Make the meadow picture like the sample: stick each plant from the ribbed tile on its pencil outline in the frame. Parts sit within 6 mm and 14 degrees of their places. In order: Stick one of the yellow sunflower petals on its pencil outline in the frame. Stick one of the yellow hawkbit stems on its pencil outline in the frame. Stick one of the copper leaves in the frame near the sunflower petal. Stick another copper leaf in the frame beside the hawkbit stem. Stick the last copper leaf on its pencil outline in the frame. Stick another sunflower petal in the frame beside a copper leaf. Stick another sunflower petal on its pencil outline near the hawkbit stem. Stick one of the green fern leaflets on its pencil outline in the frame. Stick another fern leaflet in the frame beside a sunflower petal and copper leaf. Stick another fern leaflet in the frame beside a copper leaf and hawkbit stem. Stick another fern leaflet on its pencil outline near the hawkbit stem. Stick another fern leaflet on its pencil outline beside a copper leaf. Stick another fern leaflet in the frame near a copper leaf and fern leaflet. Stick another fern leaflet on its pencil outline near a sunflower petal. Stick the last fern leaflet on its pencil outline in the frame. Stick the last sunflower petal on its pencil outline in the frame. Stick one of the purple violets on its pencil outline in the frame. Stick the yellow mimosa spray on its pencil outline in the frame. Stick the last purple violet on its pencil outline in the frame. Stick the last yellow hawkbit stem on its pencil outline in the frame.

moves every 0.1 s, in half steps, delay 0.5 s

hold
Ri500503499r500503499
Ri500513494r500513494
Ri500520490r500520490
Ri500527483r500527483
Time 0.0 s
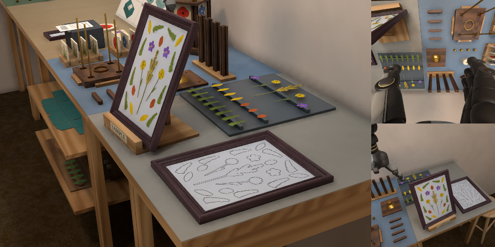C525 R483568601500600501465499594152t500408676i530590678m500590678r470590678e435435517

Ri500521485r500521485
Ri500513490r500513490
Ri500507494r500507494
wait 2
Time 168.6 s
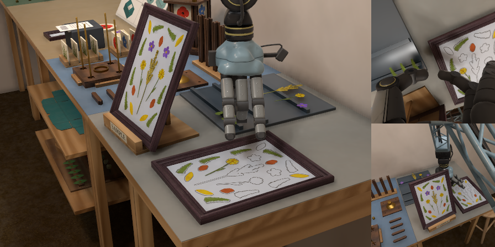C525 R526619524502600492512492401020t500477658i530623659m500521660r470624657e451460535

R494520513
R498512502500498500500
hold
hold
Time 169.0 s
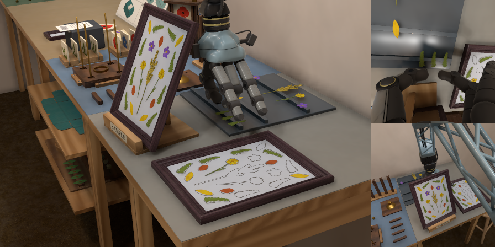C525 R518621542506599490549488414020t500477658i530623659m500521660r470624657e445460542

hold
R500510500502502500500
R500520500500504500500
R500520500
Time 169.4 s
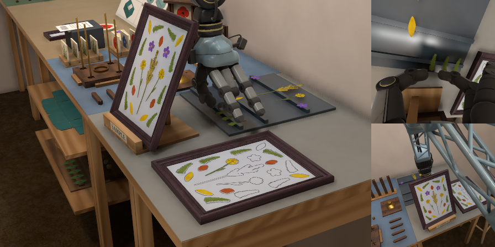C525 R517625545507599490554487417020t500478658i530623659m500521660r470624657e445462543

R500514502
hold
R500502498
hold
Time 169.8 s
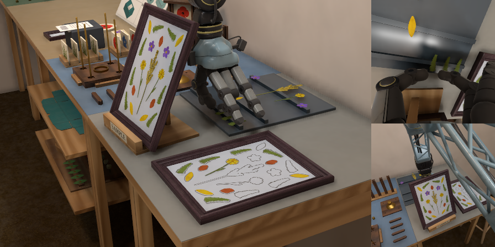C525 R517627545507599490553488416020t500478658i530623659m500521660r470624657e446463544

hold
Rt500503500i500502498m500497500
Rt500504500m500495500
Rt500504500
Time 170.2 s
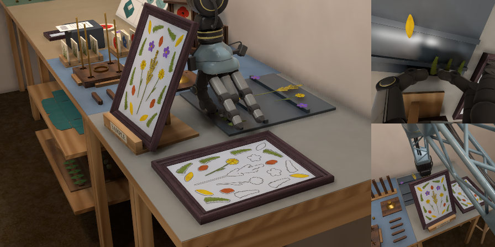C525 R517629545507599490552488416020t500478658i530623659m500521660r470624657e447465544

Rt500504500m500495500
Rt500503500m500495500
Rt500503500m500501500
Rt500499499i500502498m500499499r500499501
Ri500501499r500497503
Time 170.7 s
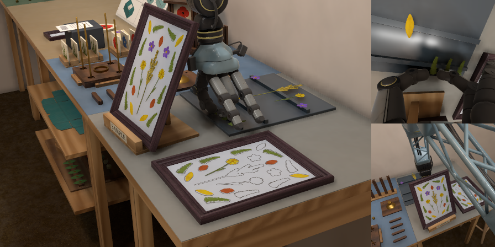C525 R517629545507599490552488416013t500481658i530622660m500517660r470624657e447465544

Rt500500499i500500499m500497499r500495504
Ri500500499r500495504
R500498500i500501499m500498500
R500494500
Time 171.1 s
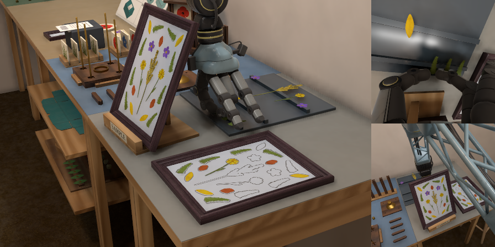C525 R517629545507599490552488416010t500483658i530622660m500516660r470624657e447465544

R502488498r500499501
R505482495
R513478483r500499501
R526474467
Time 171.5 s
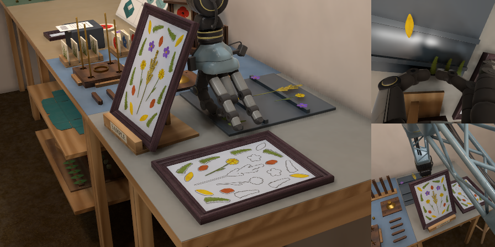C525 R517629545507599490552488416009t500482657i530617664m500515660r470619662e447465544

R539474446502502502500
R546476427t500501500m500499500
R547480410
R542484405
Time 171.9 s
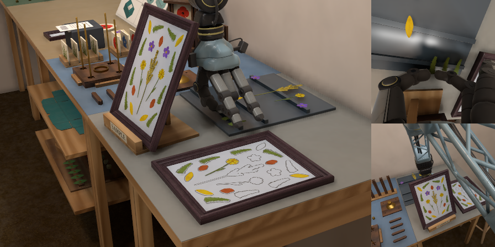C525 R518625543507599489552487416008t500482657i530617663m500513660r470618662e446463543

R533488402
R526490400
R516494397
R508496397
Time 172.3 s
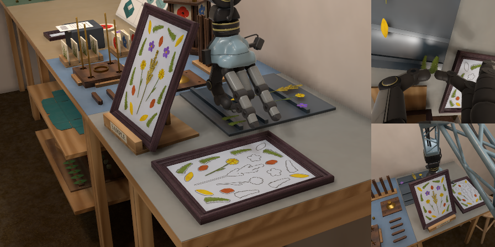C525 R527620528506599490552489415007t500483657i530617663m500513660r470618663e452460532

R497500397502502500500
R487502397
R481502396
R472506401500500502500
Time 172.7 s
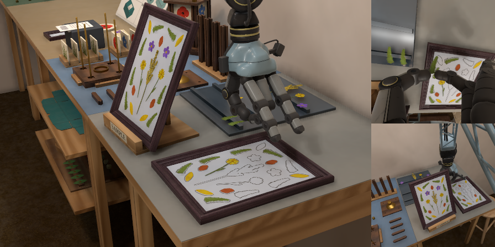C525 R533618507506599490552489415007t500483657i530617663m500513660r470618663e459458519

R465514407
R459520412
R460524426
R466528449
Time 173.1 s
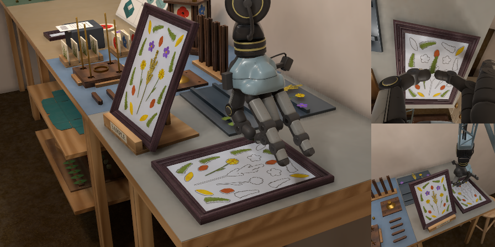C525 R532618484506599491551489415007t500483657i530617663m500513660r470618663e462455504

R479528471
R490520488
R497512496
hold
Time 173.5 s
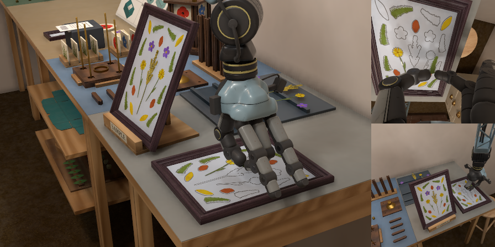C525 R524622465506599492551490415007t500483657i530617663m500513660r470618663e464454490

hold
hold
R502508500500504500500
R504516499
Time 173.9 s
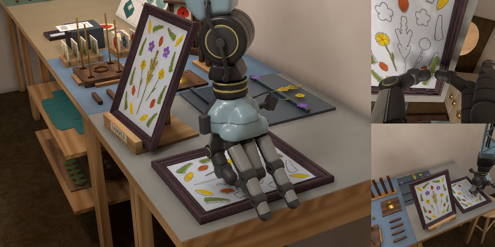C525 R521627461505599491551490415007t500483657i530617663m500513660r470618663e467456486

R502516500500502500500
R500510498
R500506498
hold
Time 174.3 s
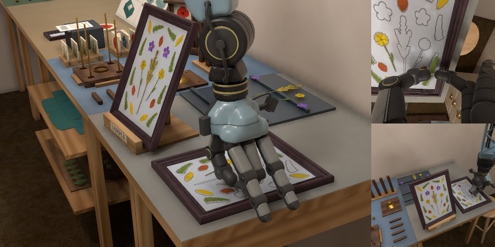C525 R521628461505599491550490414007t500483657i530617663m500513660r470618663e467457487

hold
hold
Ri500502498
Ri500501499
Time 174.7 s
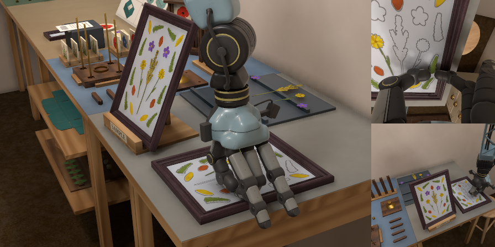C525 R521630461505599491550490414007t500483657i530617663m500513660r470618663e469459486

Rt500499500i500501500m500501500
hold
R500498500t500498500m500502500
R500496500t500498500i500501500m500502500
Rt500495500i500504497m500506500r500503497
Ri500505496m500506500r500505496
Ri500505496r500506495
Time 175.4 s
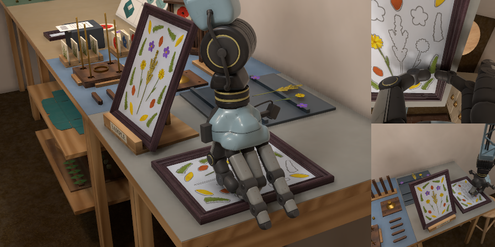C525 R521630461505599491550490414007t500483657i530616664m500513660r470618663e469459486

Ri500504496
R498500502r500502498
R499500504502488502500i500504497
R497498507505474503500t500500501r500501499
